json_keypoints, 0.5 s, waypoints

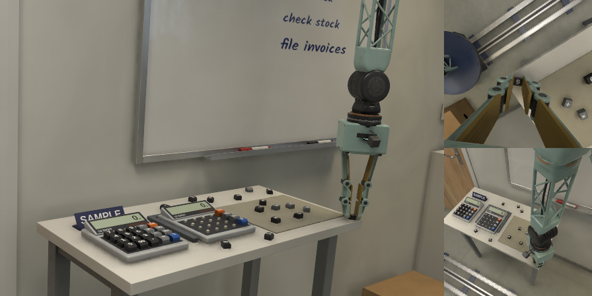R 476 -250 830, 0 0 -100, 76 -65 0, 19. Base. Camera 1763 560 1248, -68 -71 -19, -73 68 8
{"arm": {"points": [476.5, -250.6, 950.3, 461.6, -237.9, 830.4, 491.2, -263.0, 830.3]}, "base": [0.0, 0.0, 0.000]}

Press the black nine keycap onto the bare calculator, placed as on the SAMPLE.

{"arm": {"points": [484.7, -253.4, 981.1, 477.3, -246.6, 861.1, 492.0, -260.2, 861.1]}}
